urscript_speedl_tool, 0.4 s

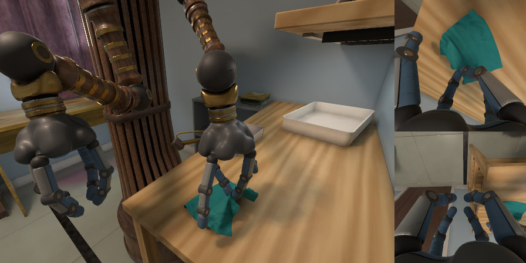R -245 270 288, 19 97 -17, 98 -17 9, 32, tips 0 -26 179, 26 0 178, 0 26 179, -26 0 179. L 76 313 352, 14 98 -13, -74 19 65, 0, tips 0 12 181, 116 0 177, 0 -7 181, -116 0 177. Base. Camera 1178, -1 40 92, 100 4 0

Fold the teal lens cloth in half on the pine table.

speedl(in_tool([0.000, 0.000, 0.000, 0.00, 0.00, 0.00]), a=5) # right
rq_move(213) # right
set_thumb([0.000, 0.000, 0.000]) # right
set_index([0.000, 0.000, 0.000]) # right
set_middle([0.000, 0.000, 0.000]) # right
set_ring([0.000, 0.000, 0.000]) # right
speedl(in_tool([-0.001, -0.045, 0.029, -0.04, 0.00, 0.00]), a=5) # left
rq_move(255) # left
set_thumb([0.000, 0.000, 0.000]) # left
set_index([0.000, 0.000, 0.000]) # left
set_middle([0.000, 0.000, 0.000]) # left
set_ring([0.000, 0.000, 0.000]) # left
set_base([0.000, 0.000, 0.000])
